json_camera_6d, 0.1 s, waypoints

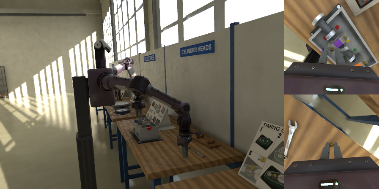R 257 359 1210, 7 99 13, -57 15 -81, 12. L -26 185 1757, 6 99 14, 85 2 -52, 22. Base. Camera 579, -6 -99 -13
{"right": {"position": [0.257, 0.359, 1.210], "rotation": [0.820, 0.021, -0.571, -0.568, 0.146, -0.810], "gripper": 0.012}, "left": {"position": [-0.026, 0.185, 1.757], "rotation": [0.515, -0.152, 0.843, 0.855, 0.021, -0.519], "gripper": 0.022}, "base": [0.000, 0.000, 0.000]}

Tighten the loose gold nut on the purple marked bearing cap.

{"right": {"position": [0.216, 0.332, 1.277], "rotation": [0.960, -0.028, -0.278, -0.271, 0.148, -0.951], "gripper": 0.000}, "left": {"position": [-0.038, 0.150, 1.803], "rotation": [0.512, -0.153, 0.845, 0.857, 0.020, -0.515], "gripper": 0.022}, "base": [0.000, 0.000, 0.000]}
